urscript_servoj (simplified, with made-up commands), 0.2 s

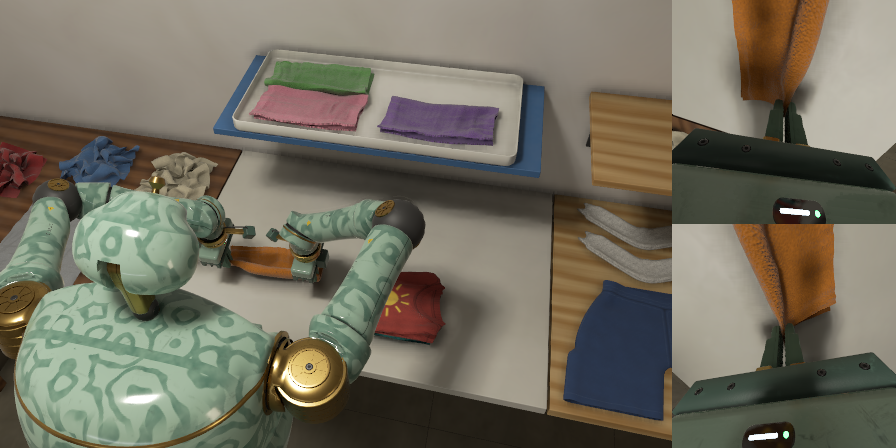R joints 106 17 -128 96 -115 60 -24, 507 -95 47, 19 0 -98, 98 0 19, 6. L joints 92 30 -108 100 91 -79 10, 502 124 48, 20 0 -98, -98 -1 -20, 5. Torso joints 317. Base. Camera -328 -411 1217, 64 19 -74, 24 -97 -4
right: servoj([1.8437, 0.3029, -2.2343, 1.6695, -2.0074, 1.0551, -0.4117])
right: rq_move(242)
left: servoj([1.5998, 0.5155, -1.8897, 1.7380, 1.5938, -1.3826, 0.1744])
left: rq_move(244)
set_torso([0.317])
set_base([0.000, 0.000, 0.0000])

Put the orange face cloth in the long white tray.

right: servoj([1.9202, 0.3198, -2.2008, 1.6708, -1.8957, 1.1241, -0.5312])
right: rq_move(241)
left: servoj([1.6773, 0.5164, -1.8577, 1.7276, 1.7434, -1.4482, 0.1362])
left: rq_move(255)
